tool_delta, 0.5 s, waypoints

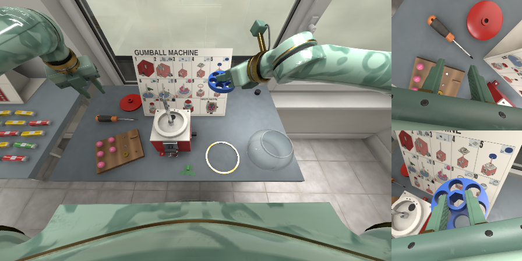R 95 284 377, -47 63 62, 81 2 59, 28. L -369 340 360, -10 98 17, 87 1 50, 40. Base. Head 0 60. Camera 558, 0 86 50, 100 0 0

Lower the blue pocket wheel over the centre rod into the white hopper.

R555330499531500475490 L500500500 B500500500
